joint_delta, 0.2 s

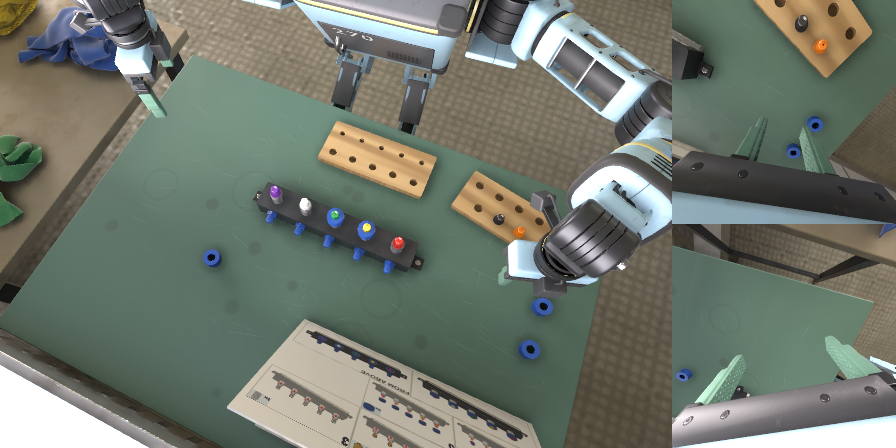R joints 157 68 -99 117 -68 103 -60, 421 -335 992, 0 0 -100, -93 -37 0, 110. L joints 135 54 -85 83 95 -105 -139, 568 383 952, -1 0 -100, -20 98 0, 46. Torso joints 301. Base. Camera 819 156 1628, -34 -13 -93, -32 95 -1

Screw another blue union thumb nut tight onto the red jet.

R495501497502496496500500 L485531490469480521524500 T504 B500500500
